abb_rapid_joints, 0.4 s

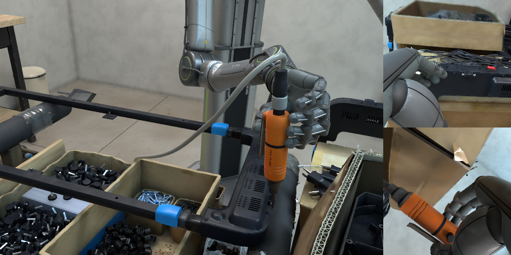R joints 17 10 97 -45 -40 -40, 745 -445 358, 45 -89 -4, 89 45 -3, 37, tips 21 29 148, 25 84 149, 5 83 149, -15 81 145, -33 80 130. L joints 34 20 74 70 -79 -10, 709 168 307, -26 -60 -76, -86 50 -10, 114, tips 18 13 147, 25 -124 148, 5 -124 149, -15 -125 145, -33 -123 122. Torso joints 830. Camera 1112 -763 596, -81 38 -46, 41 91 4
T_ROB_R: MoveAbsJ [16.6,9.9,96.9,-44.8,-40.4,-40.3], vmax, fine, tool0;
T_ROB_R: g_MoveTo 36.9;
T_ROB_R: Set_thumb [20.9,28.7,148.1];
T_ROB_R: Set_index [24.9,84.2,149.4];
T_ROB_R: Set_middle [5.1,82.7,149.2];
T_ROB_R: Set_ring [-14.9,81.1,145.3];
T_ROB_R: Set_little [-33.3,79.7,130.3];
T_ROB_L: MoveAbsJ [34.4,19.8,74.3,70.4,-78.8,-9.8], vmax, fine, tool0;
T_ROB_L: g_MoveTo 114.2;
T_ROB_L: Set_thumb [17.9,12.6,147.0];
T_ROB_L: Set_index [25.1,-124.1,148.4];
T_ROB_L: Set_middle [4.8,-124.5,149.1];
T_ROB_L: Set_ring [-14.9,-125.3,144.6];
T_ROB_L: Set_little [-33.4,-123.0,122.4];
Set_torso [829.9];

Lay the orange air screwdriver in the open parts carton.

T_ROB_R: MoveAbsJ [16.4,17.4,107.6,-26.2,-60.4,-37.2], vmax, fine, tool0;
T_ROB_R: g_MoveTo 22.1;
T_ROB_R: Set_thumb [16.6,53.2,141.3];
T_ROB_R: Set_index [24.6,68.9,146.0];
T_ROB_R: Set_middle [5.6,74.6,146.5];
T_ROB_R: Set_ring [-14.8,78.2,144.7];
T_ROB_R: Set_little [-33.2,79.6,130.3];
T_ROB_L: MoveAbsJ [34.4,19.9,74.4,70.4,-78.7,-9.8], vmax, fine, tool0;
